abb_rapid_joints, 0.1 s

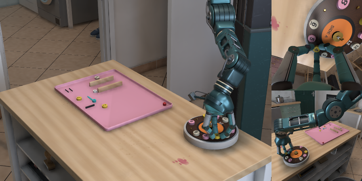R joints -83 41 40 -38 -64 -107, 205 525 50, 0 0 -100, -92 -39 0, 18, tips 0 -17 152, 14 8 152, -17 10 152. Torso joints 760. Base. Camera 684 1746 860, -15 -88 -45, -98 18 -2
MoveAbsJ [-83.1,40.7,39.6,-38.4,-63.9,-107.5], vmax, fine, tool0;
g_MoveTo 18.0;
Set_thumb [0.0,-16.8,151.8];
Set_index [13.6,7.9,151.8];
Set_middle [-16.8,9.7,151.9];
Set_torso [760.2];
Set_base [0.0,0.0,0.0];

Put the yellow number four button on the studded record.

MoveAbsJ [-83.0,41.2,37.8,-38.8,-62.4,-106.9], vmax, fine, tool0;
g_MoveTo 2.9;
Set_thumb [0.0,-14.0,150.7];
Set_index [10.2,6.2,149.8];
Set_middle [-13.1,7.8,150.5];
